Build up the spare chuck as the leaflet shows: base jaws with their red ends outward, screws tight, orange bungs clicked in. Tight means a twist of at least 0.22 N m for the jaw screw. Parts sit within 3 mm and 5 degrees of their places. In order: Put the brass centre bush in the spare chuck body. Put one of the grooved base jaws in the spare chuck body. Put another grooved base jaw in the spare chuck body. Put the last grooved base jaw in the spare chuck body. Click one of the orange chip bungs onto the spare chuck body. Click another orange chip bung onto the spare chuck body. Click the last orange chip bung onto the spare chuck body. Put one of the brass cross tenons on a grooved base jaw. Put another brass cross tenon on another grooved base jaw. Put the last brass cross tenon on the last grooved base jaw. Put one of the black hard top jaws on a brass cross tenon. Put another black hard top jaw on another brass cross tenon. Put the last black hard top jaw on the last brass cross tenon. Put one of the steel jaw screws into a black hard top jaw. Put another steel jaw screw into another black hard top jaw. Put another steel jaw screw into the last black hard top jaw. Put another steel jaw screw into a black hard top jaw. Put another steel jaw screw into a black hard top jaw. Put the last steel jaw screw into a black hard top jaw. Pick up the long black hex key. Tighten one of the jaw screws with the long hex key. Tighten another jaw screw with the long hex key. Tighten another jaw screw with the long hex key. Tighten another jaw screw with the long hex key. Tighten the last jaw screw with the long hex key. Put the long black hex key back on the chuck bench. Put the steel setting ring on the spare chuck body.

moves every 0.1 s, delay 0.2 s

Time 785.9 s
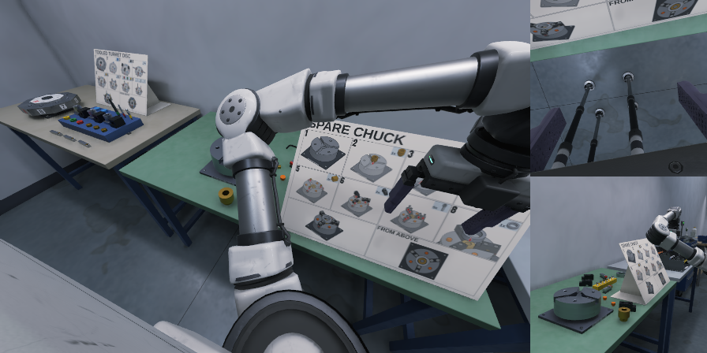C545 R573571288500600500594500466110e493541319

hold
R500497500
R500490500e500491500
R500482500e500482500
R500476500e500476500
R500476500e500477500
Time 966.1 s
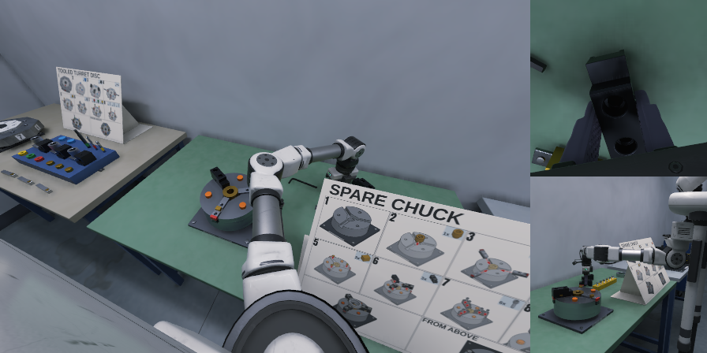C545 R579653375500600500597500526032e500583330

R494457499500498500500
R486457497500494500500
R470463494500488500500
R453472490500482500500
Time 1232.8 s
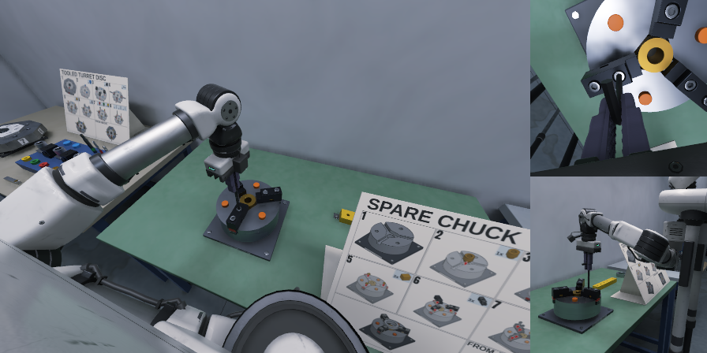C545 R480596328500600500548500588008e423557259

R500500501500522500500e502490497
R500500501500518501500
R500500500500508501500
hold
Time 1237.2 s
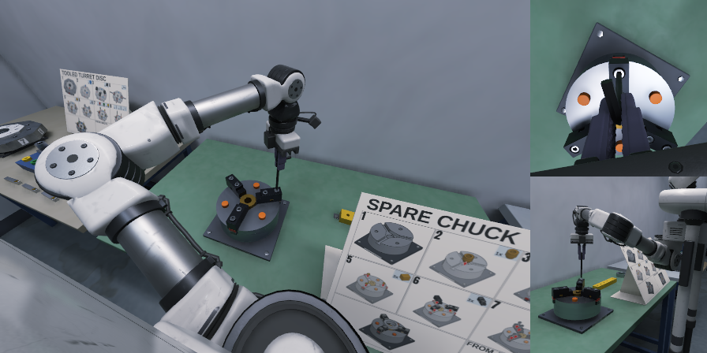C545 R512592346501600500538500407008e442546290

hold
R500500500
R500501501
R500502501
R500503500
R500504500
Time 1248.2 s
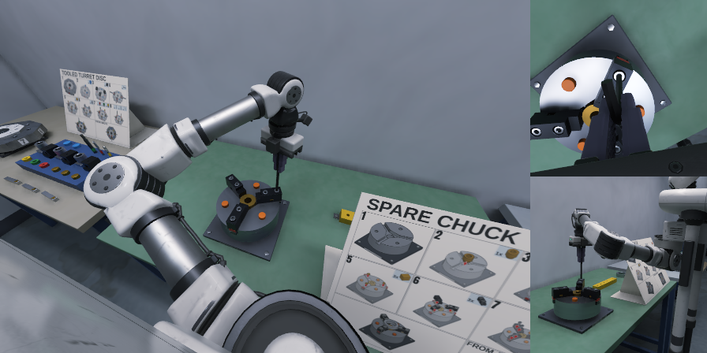C545 R512595347500600499575499434008e441561296

R499494501501463500500e500482492
R498497501500449500500e500479490
R498499500500441500500
R498500500500440499500
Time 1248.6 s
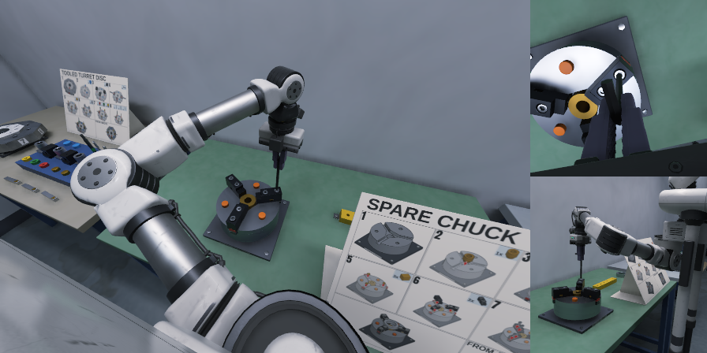C545 R512593348500600500595500469008e441556294

R498500499500439499500
R498499499500439500500e500490494
R498499498500439500500e500493495
R499500498500440500500e498500498
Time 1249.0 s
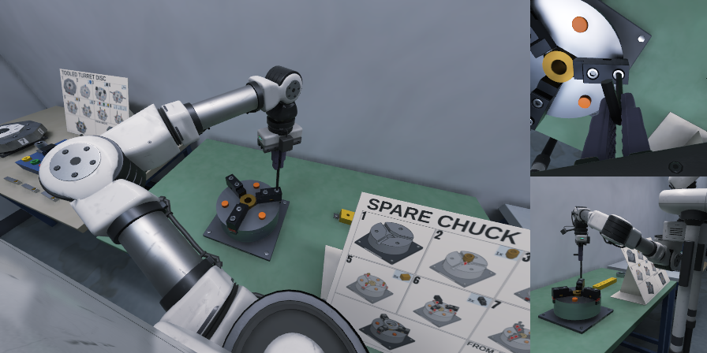C545 R511593347500600500585500552008e441547290

R499500498500440500500e498502499
R499500498500439499500e499501499
R500500498500439500500e498502499
R500500498500439500500e500498498
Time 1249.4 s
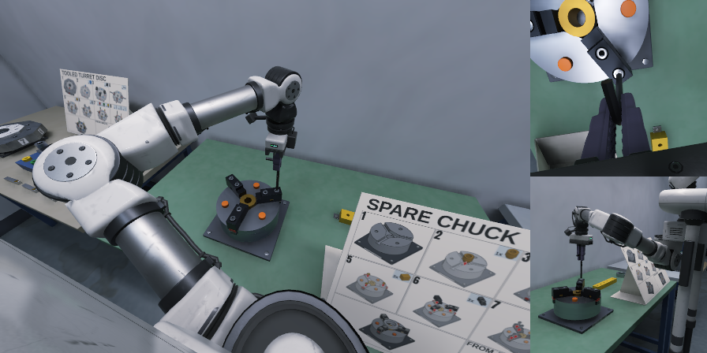C545 R511593347500600500516500599008e441546289

R501500498500439500500e500500500
R501500498500439500500e500497498
R502499498500440500500e500501501
R502500499500439500500e501500501
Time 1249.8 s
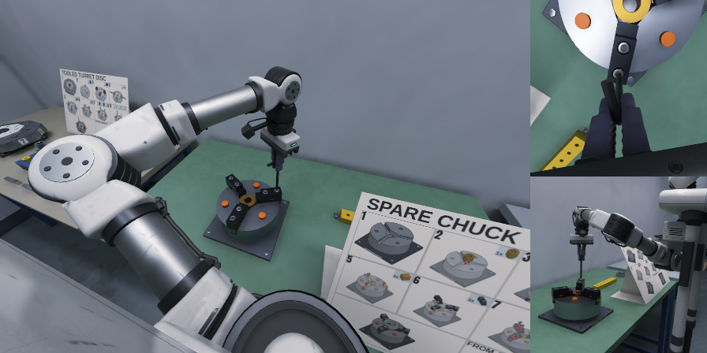C545 R511593346500600500434500575008e441546288

R503500499500439500500e501501502
R502500500500439500500e501501502
R502499500500440500500e501499501
R502500501500439500500e500502502
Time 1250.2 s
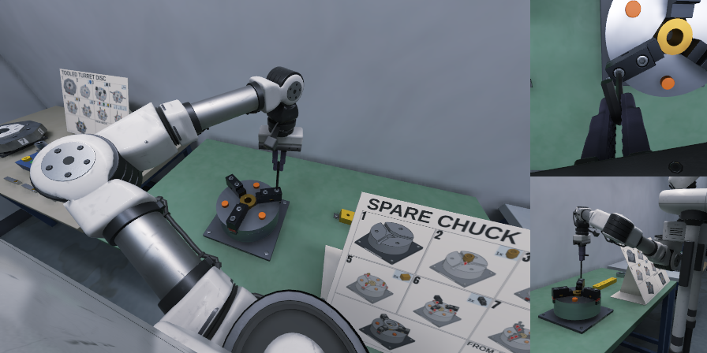C545 R512593345500600500400500499008e441546289

R502500501500439500500e501500501
R502500502500440500500e501503503
R501500502500446500500
R501502501500456500500e501498500
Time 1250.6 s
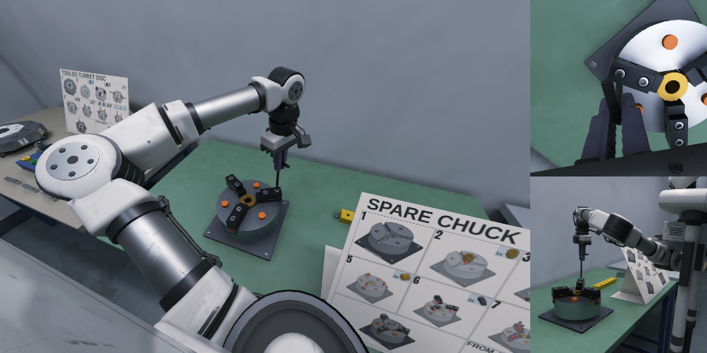C545 R512593346500600500436500423008e441546290

R500502500500474500500e499506503
R500503500500490500500e497512505
R500504501
R500505500
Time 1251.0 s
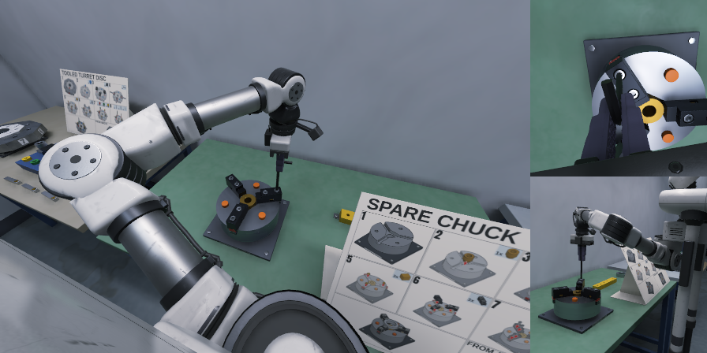C545 R513593346500600500483500402008e442547290

hold
hold
hold
R500500500
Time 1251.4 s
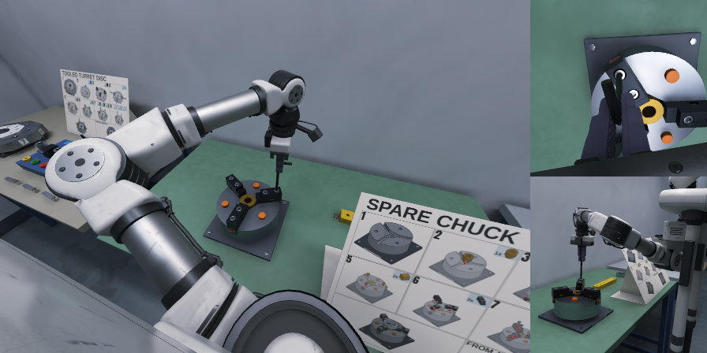C545 R513594346500600500483500401008e441549291

R500497499
R500498499
R500501500
R500504500
R501504500
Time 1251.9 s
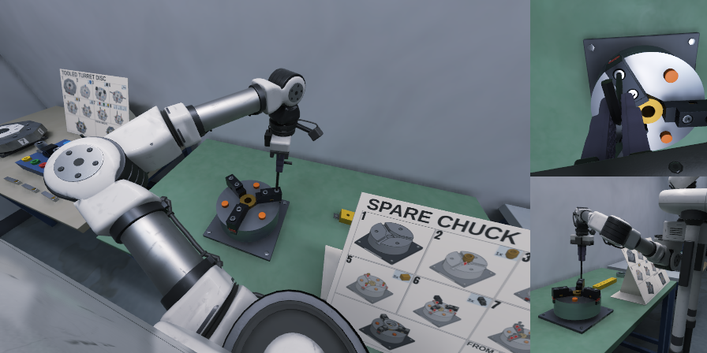C545 R513594346500600500483500401008e441548291

hold
R500501500
hold
R500500500
R500500500500502500500
R500500499500516500500
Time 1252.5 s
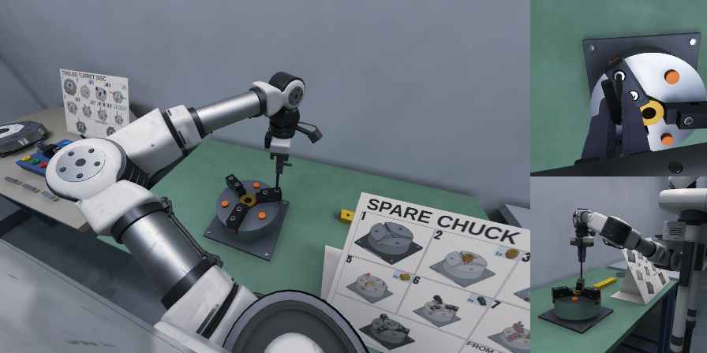C545 R513595346500600500483500401008e441549291

R500500499500533500500
R499500499500547500500e496521507
R498500499500555499500e496519505
R498501499500559499500e497508500
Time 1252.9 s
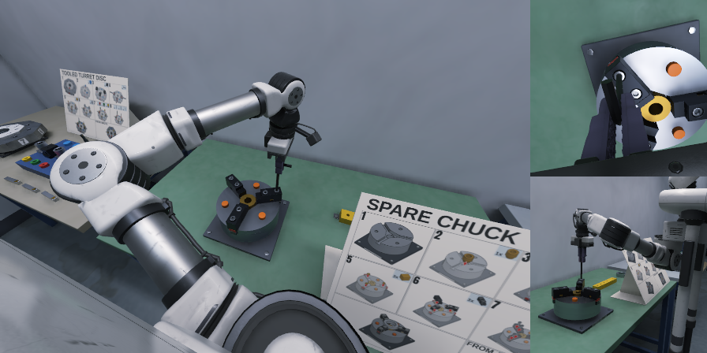C545 R513595346500600500461500408008e441551292

R498501499500560500500e498502498
R498501499501560500500e498499497
R498500500500560500500e498501498
R498500501500559500500e499498498
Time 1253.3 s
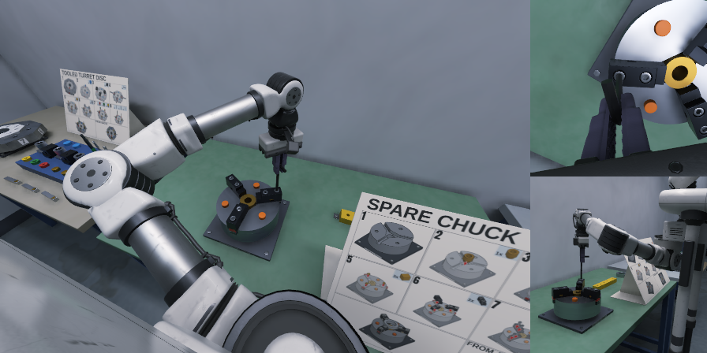C545 R512595345500600500406500465008e440555293

R498500501500559500500
R498500501500560500500e499499499
R498500502500560500500e499500499
R499500502500560500500e500496498
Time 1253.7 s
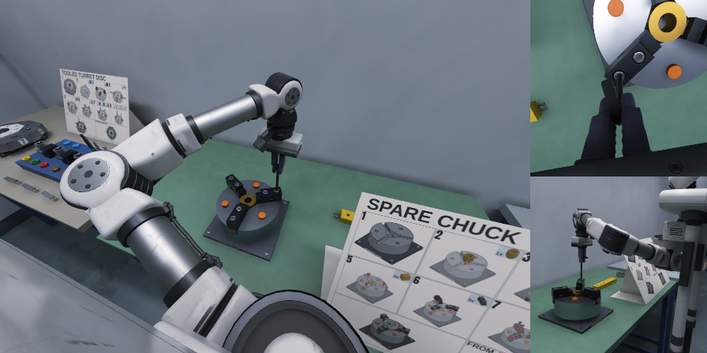C545 R511596345500600500412500547008e439556293

R499500503500560500500e500502501
R500500503500560500500e501496499
R500500503501560500500
R501500502501560500500e501498500
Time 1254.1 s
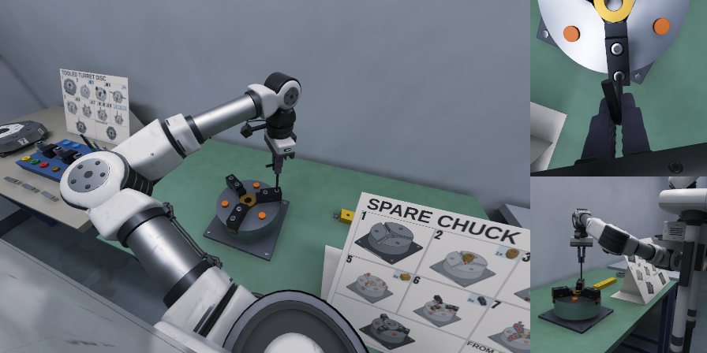C545 R510596346500600500478500597008e439556292

R501500502501560500500e501501502
R502500502500559500500e501500502
R502500502500560500500e502499502
R502500501500560500500e502502503
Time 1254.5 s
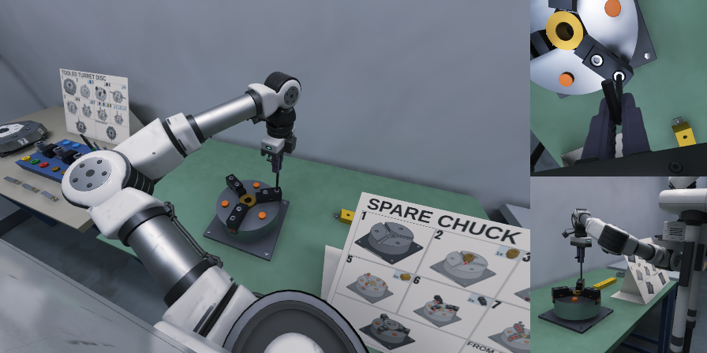C545 R511596347500600500559500581008e440556293

R502500500501560500500e501499500
R503500500501560500500
R502500500500558500500e501511506
R502500500500552500500e501506504
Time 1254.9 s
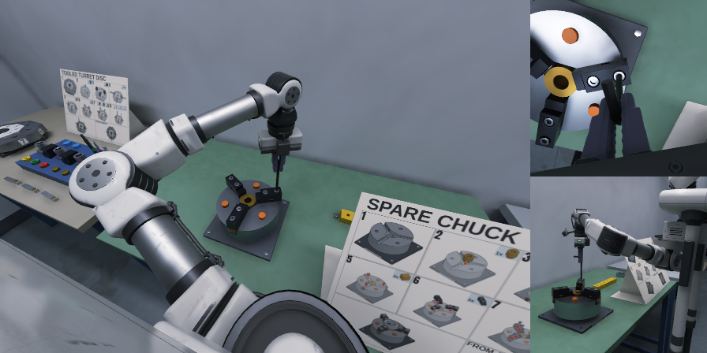C545 R511596347500600500600500509008e440556294

R502500499500543500500e500496499
R501500499501526500500
R500500500501511500500
hold
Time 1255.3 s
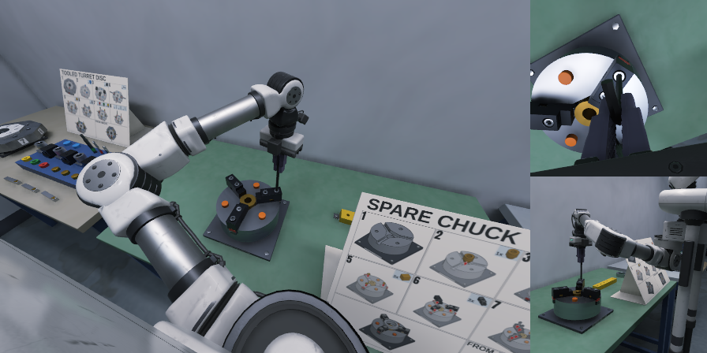C545 R512596347500600500580500439008e441558295

hold
R500499501500496500500
R500497501500492500500
R500494501500486500500
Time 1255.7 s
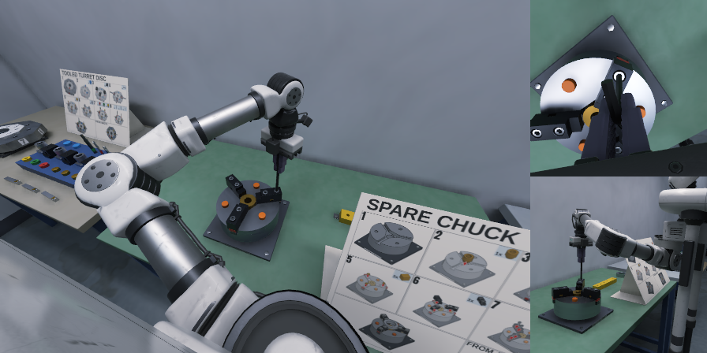C545 R512596347500600500573500432008e440558295

R500493500501479500500e502486495
R499494500501463500500e500482491
R498497500500449500500e501478489
R497499501500441499500
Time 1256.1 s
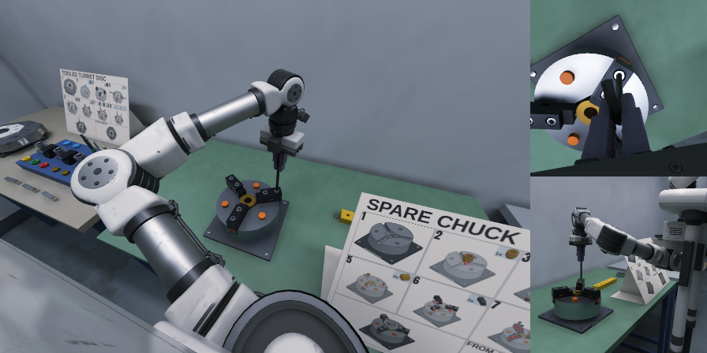C545 R512594347500600500585500447008e441555294

R497500500500440499500e500487492
R498500499500440499500e499494495
R498500499500440500500e499499498
R498500499499439500500e500498498
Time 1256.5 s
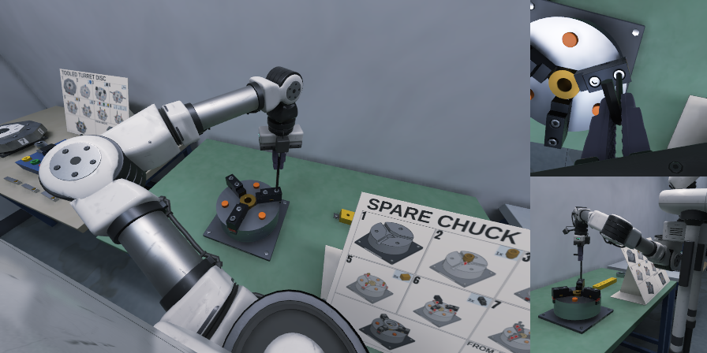C545 R511593347500600501597500523008e441547290

R498499498500439500500e499503500
R499499498500439500500
R500500498500440500500e499500499
R500500498500439500500e499498498
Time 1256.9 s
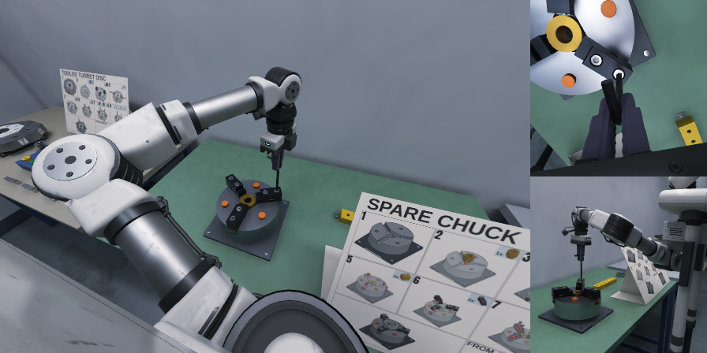C545 R510593347500600500546500589008e441546289

R500500497500439499500e498504500
R500500498500439500500e499502500
R501500498500440500500e500500500
R502500498500439500500e500501501
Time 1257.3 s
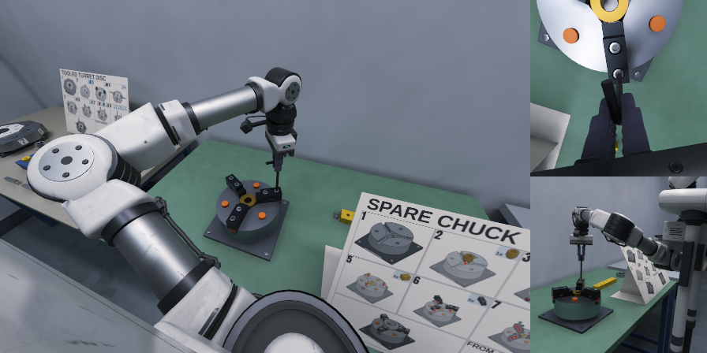C545 R510593346500600500462500593008e441546288

R502500498500439500500e501498500
R502500499500439500500e501500501
R502499500500439500500e502496500
R503499501500439500500e501502503
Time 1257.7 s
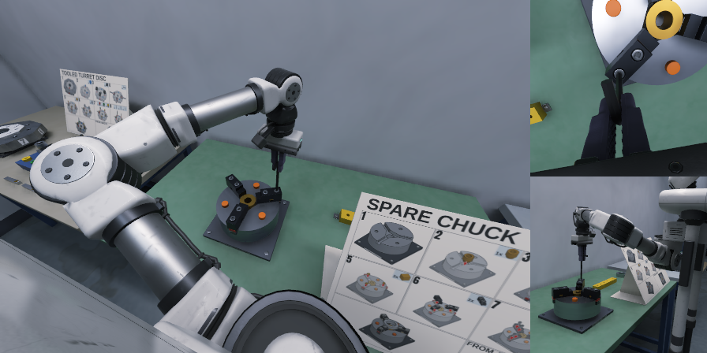C545 R511593345500600500405500531008e441546289

R503500501500439500500e502499502
R502500501500440500500e501501502
R501500501500441500500e501502502
R501501501500446500500e501503503
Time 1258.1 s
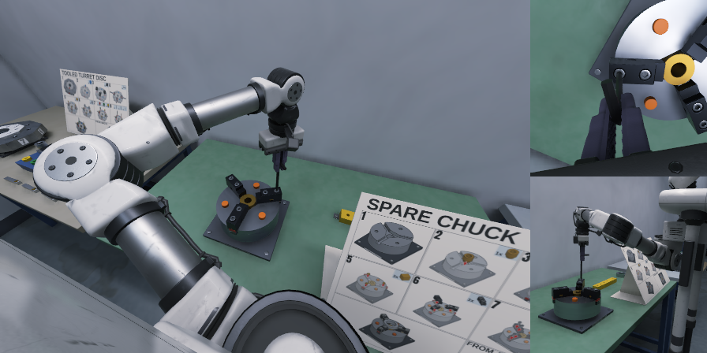C545 R512593345500600500415500447008e441546289

R501502502500455500500
R500502501500473500500
R500503500
R500504500
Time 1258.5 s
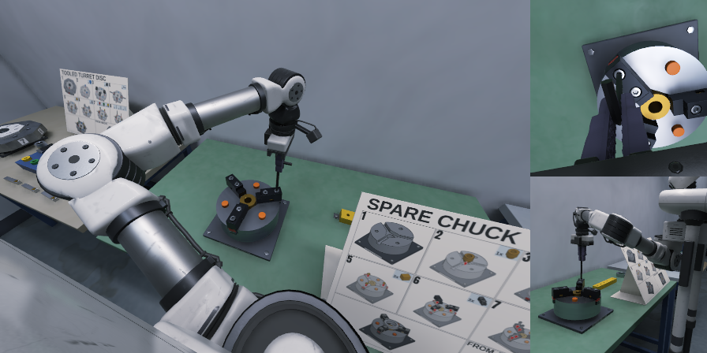C545 R513594346500600500474500403008e442546290

R500504500
R500503500500500500500
hold
hold
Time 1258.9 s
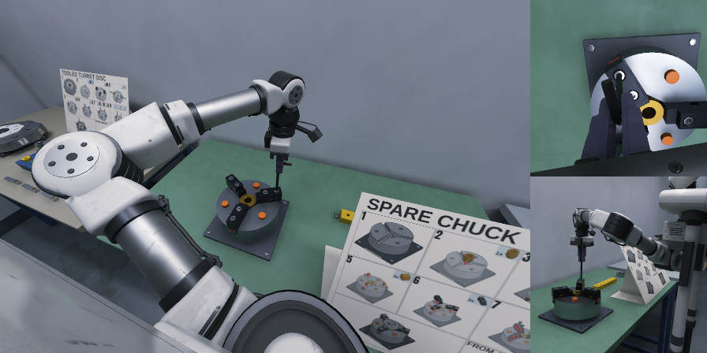C545 R513595346500600500483500401008e442545289

hold
R500500499500515500500
R500500499500531500500
R499501499500545500500e496521508
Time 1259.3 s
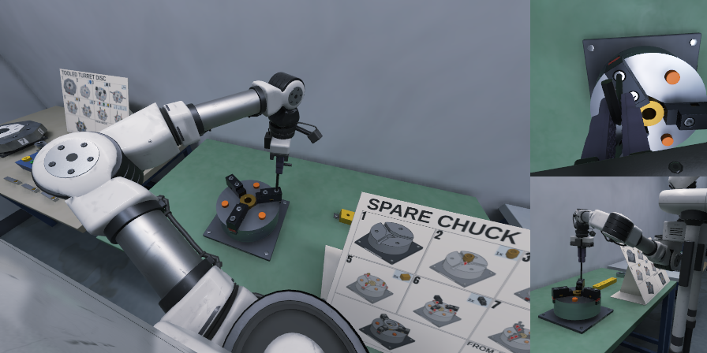C545 R513595346500600500482500402008e442545289

R498501499500552500500
R498501499500556500500
R498501499500556500500e497512503
R498500500500556500500e498505500
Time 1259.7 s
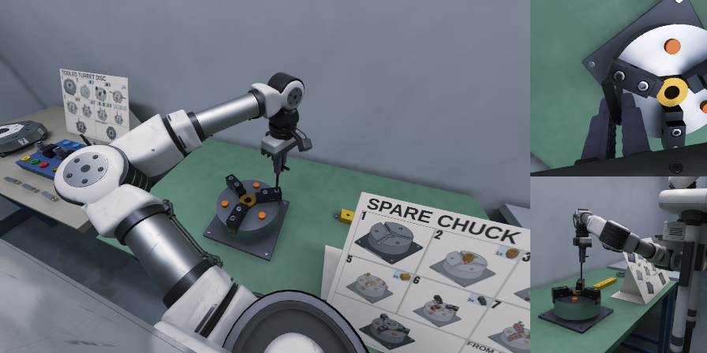C545 R512596345500600500425500433008e440552292

R498500500500556500500e498504500
R498500500500557500500e499499498
R498500501501557500500e499499498
R498500501501556500500e499497497
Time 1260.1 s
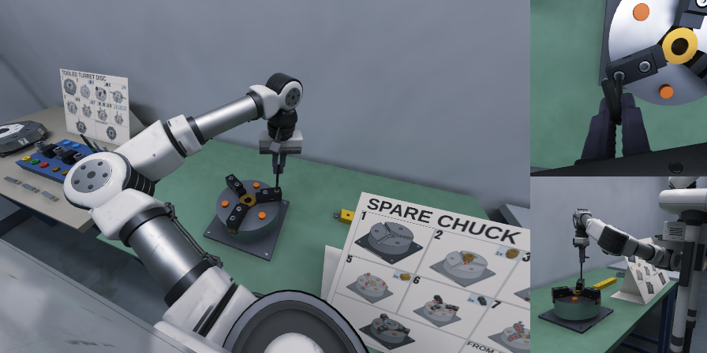C545 R511596345500600500400500507008e440556293

R498500502500556500500
R499500502500557500500e500498499
R499500502500557500500e500500500
R500500502501556500500e500498499
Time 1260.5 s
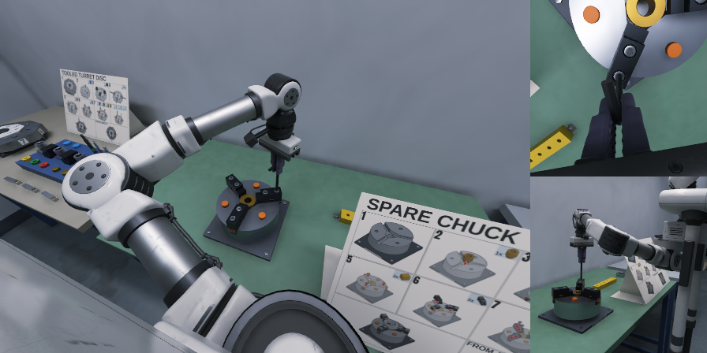C545 R510596346500600500436500577008e439556292

R500500502501556500500e501500501
R500500502500557500500e501502502
R501500502500557500500e501499501
R501500502500556500500
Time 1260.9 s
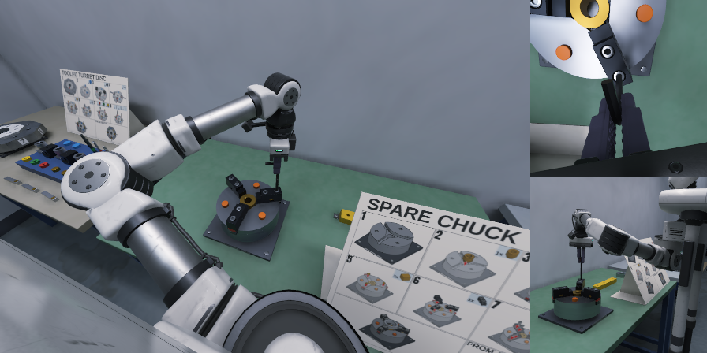C545 R510596346500600500512500599008e439556292

R501500502500556500500e501497500
R502500502500557500500e501500501
R502500501500555500500e501497500
R502500501501549500500e501497500
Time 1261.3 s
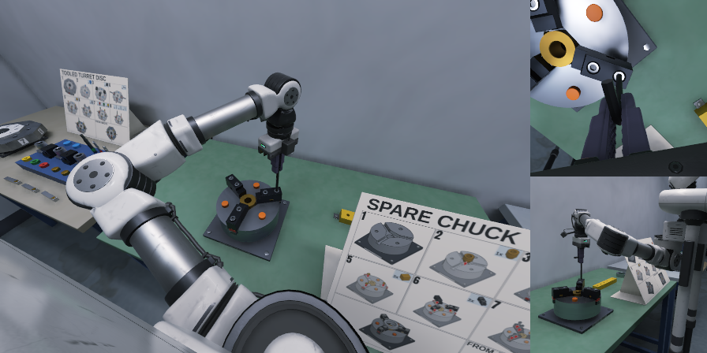C545 R511596347500600500580500560008e440556293

R501500500501540500500
R501500500501524500500
R501500500500510500500
R500500501
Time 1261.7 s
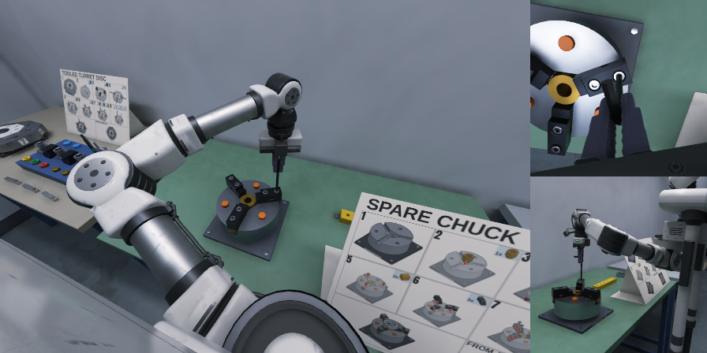C545 R511596347500600500600500501008e440556294

hold
R500500500500502500500
R501500500501512500500
R501500500501521500500e500498499
R501500500500518500500
